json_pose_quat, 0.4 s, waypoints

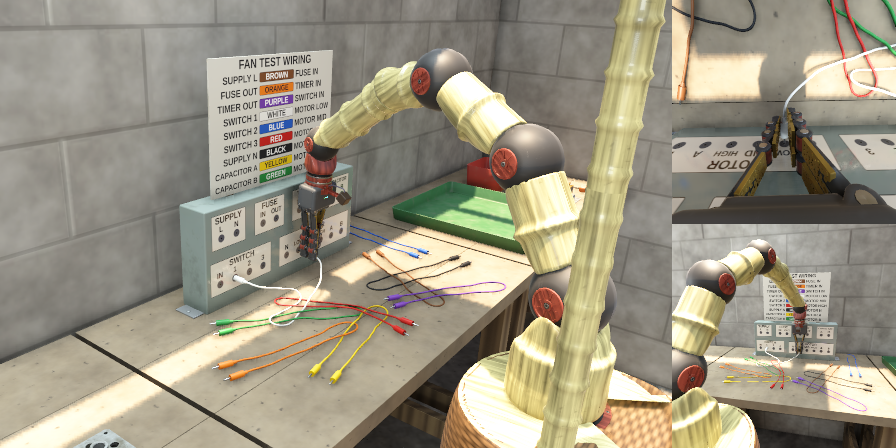R 718 -216 73, 8 0 -100, -2 100 0, 11. Base. Camera -177 928 681, 55 -76 -35, -80 -60 4
{"arm": {"position": [0.718, -0.216, 0.073], "rotation": [0.041, -0.012, 0.999, -0.002], "gripper": 0.011}, "base": [0.000, 0.000, 0.000]}

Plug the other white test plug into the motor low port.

{"arm": {"position": [0.723, -0.216, 0.074], "rotation": [0.043, -0.011, 0.999, -0.002], "gripper": 0.000}}
